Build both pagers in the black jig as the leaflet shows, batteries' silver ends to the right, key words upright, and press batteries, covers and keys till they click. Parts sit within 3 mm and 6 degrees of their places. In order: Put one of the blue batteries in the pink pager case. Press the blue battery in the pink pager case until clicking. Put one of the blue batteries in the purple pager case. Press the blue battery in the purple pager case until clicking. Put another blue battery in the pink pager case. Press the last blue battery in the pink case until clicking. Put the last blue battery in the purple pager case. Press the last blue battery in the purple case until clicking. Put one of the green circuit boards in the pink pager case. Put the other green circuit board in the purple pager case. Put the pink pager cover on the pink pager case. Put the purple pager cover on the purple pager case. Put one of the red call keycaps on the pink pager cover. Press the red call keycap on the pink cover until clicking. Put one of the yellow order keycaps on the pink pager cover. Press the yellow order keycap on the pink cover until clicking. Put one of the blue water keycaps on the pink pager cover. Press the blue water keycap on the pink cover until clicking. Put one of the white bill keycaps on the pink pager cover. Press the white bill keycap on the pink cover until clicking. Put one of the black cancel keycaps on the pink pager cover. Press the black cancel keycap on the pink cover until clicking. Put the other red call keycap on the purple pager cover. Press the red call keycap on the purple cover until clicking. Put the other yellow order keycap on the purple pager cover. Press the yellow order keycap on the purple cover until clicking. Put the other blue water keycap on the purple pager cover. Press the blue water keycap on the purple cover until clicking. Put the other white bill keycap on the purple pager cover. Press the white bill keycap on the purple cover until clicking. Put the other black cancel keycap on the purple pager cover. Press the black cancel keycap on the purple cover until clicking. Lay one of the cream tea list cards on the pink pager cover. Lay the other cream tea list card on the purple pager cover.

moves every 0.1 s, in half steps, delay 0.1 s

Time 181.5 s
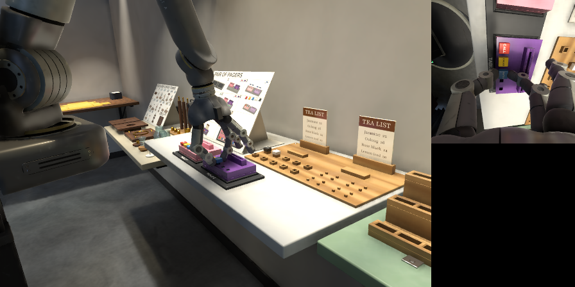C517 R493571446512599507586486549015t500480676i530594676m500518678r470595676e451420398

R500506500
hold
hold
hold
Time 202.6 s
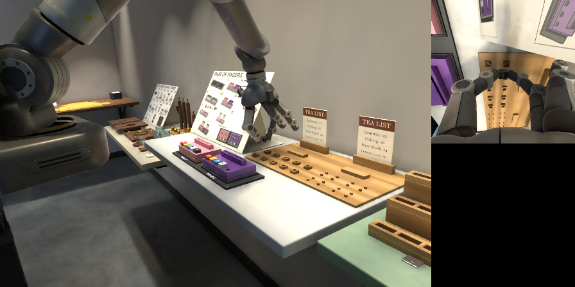C517 R530566480511599506587487548015t500480676i530606672m500518678r470608670e477442410

R437452441r500492504e442442450
R432462430e436442452
R432474424
R435484419m500489496r500496502
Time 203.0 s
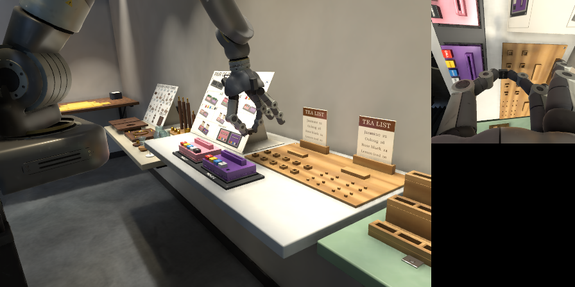C517 R517556466512599506587487548015t500480676i530608670m500518678r470599675e464429400

R436494414
R437500412
R446508411
R458518410
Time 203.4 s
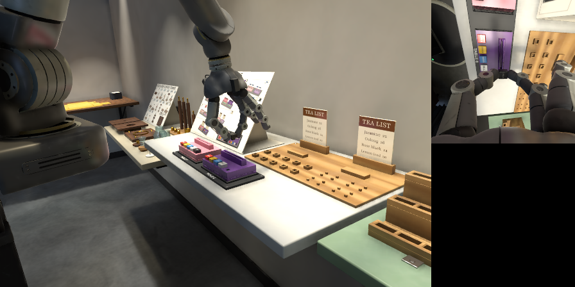C517 R503555447512599506587487548015t500480676i530608670m500518678r470596676e448419392

R475534428
R496552457e534516482
R506558484e554526491
R507546496e542520503
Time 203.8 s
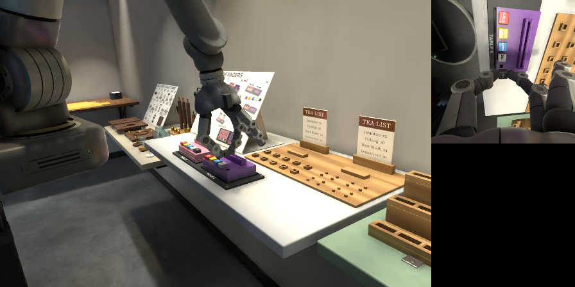C517 R499564434511599506587488548015t500480676i530608670m500518678r470595676e445417388

R500526500e523510508
R498510501e510504506
Re501500504
hold
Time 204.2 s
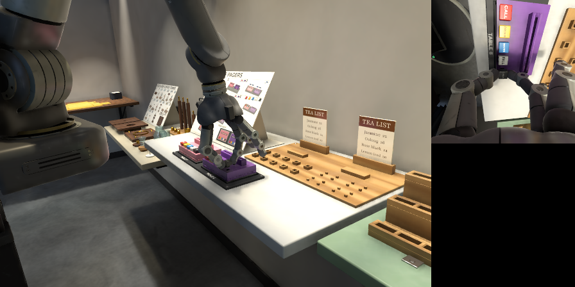C517 R499569434511599506587488548015t500480676i530608670m500518678r470595676e451420388

hold
hold
R500504500
R501508502499500502500
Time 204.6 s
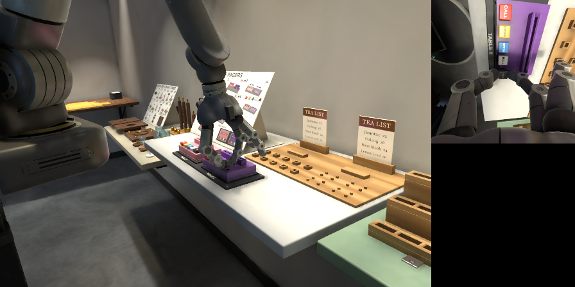C517 R499569434511599506587488548015t500480676i530608670m500518678r470595676e451420389

R501510502
R502508499
R500508500
R500506500
